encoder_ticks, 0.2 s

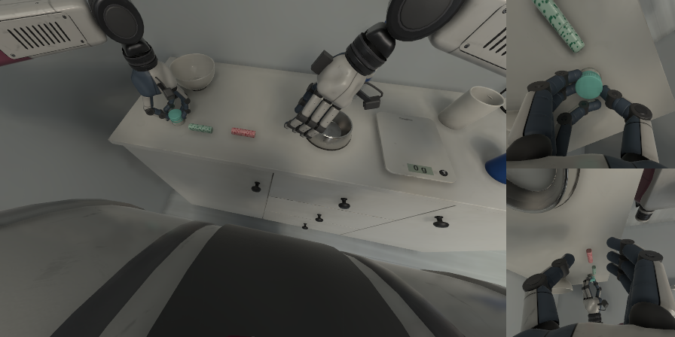R joints 112 38 98 109 -77 -74 -108, 553 -37 105, -5 44 -90, -100 0 5, 50, tips 0 -35 145, 23 33 147, 0 33 146, -23 33 147. L joints 118 63 83 109 -88 -87 4, 571 325 32, 0 -1 -100, -75 67 -1, 30, tips 0 21 143, 23 -21 146, 0 -26 146, -23 11 137. Torso joints 92. Camera 242 12 405, 45 9 -89, 20 -98 0
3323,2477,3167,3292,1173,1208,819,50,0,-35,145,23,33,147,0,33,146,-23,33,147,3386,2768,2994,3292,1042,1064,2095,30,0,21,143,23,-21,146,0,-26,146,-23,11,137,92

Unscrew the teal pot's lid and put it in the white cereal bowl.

3323,2474,3167,3288,1173,1207,818,50,0,-35,145,23,33,147,0,33,146,-23,33,147,3360,2766,3007,3293,1026,1058,2360,15,0,-12,125,23,2,138,0,-1,138,-23,12,137,92
